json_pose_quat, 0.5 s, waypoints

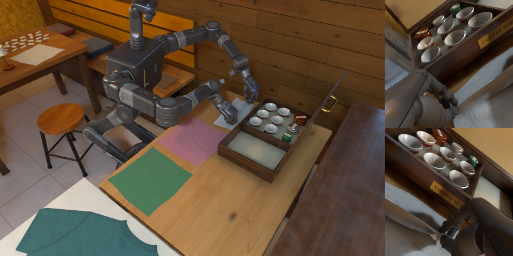R 547 -6 25, 2 12 -99, 98 -18 0, 0, tips 15 38 123, 25 52 126, 6 54 124, -10 41 59, -21 40 54. L 597 196 26, -4 -11 -99, -94 34 0, 0, tips 15 -40 123, 23 -54 127, 5 -54 124, -10 -42 58, -21 -40 53. Base. Camera 780 -1019 899, -30 68 -67, 92 38 -2
{"right": {"position": [0.547, -0.006, 0.025], "rotation": [0.040, -0.766, -0.640, -0.048], "gripper": 0.000, "thumb": [0.015, 0.038, 0.123], "index": [0.025, 0.052, 0.126], "middle": [0.006, 0.054, 0.124], "ring": [-0.010, 0.041, 0.059], "little": [-0.021, 0.040, 0.054]}, "left": {"position": [0.597, 0.196, 0.026], "rotation": [0.049, 0.572, -0.818, 0.034], "gripper": 0.000, "thumb": [0.015, -0.040, 0.123], "index": [0.023, -0.054, 0.127], "middle": [0.005, -0.054, 0.124], "ring": [-0.010, -0.042, 0.058], "little": [-0.021, -0.040, 0.053]}, "base": [0.000, 0.000, 0.000]}

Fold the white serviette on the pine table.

{"right": {"position": [0.559, -0.009, 0.027], "gripper": 0.032, "thumb": [0.015, 0.023, 0.124], "index": [0.024, 0.071, 0.125], "middle": [0.006, 0.071, 0.125], "ring": [-0.010, 0.040, 0.066], "little": [-0.021, 0.040, 0.059]}, "left": {"position": [0.609, 0.193, 0.028], "rotation": [0.049, 0.571, -0.819, 0.033], "gripper": 0.032, "thumb": [0.015, -0.023, 0.125], "index": [0.024, -0.070, 0.125], "middle": [0.007, -0.070, 0.125], "ring": [-0.010, -0.041, 0.064], "little": [-0.021, -0.039, 0.058]}}
